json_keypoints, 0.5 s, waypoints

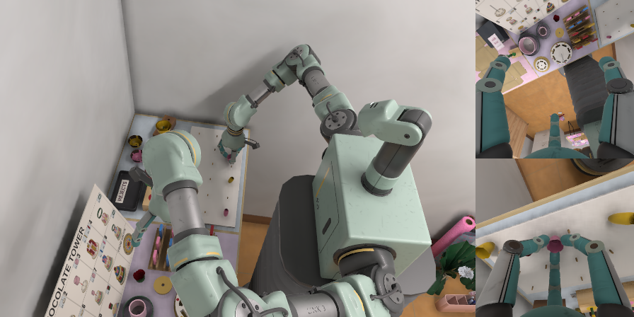R 310 -486 40, 0 0 -100, 78 63 0, 22, tips 0 -18 147, 16 10 146, -17 10 146. L 446 99 519, 0 0 -100, 0 -100 0, 142, tips 0 82 147, 71 -41 147, -71 -41 147. Base. Camera 381 515 1291, -6 -62 -78, -99 -4 11
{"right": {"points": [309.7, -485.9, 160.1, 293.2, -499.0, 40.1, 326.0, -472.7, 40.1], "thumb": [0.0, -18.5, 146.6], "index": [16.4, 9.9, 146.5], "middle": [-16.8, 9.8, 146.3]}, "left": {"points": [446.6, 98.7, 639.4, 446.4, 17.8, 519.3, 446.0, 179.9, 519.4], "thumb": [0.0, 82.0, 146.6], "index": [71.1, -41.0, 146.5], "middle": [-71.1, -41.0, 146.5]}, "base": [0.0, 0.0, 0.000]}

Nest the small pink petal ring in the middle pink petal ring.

{"right": {"points": [315.4, -483.4, 192.1, 304.7, -491.9, 72.1, 325.9, -474.9, 72.1], "thumb": [0.0, -14.1, 145.0], "index": [11.2, 6.8, 144.3], "middle": [-12.5, 7.0, 144.1]}, "left": {"points": [446.6, 98.8, 639.3, 446.5, 17.8, 519.3, 446.1, 179.9, 519.4]}, "base": [0.0, 0.1, 0.000]}
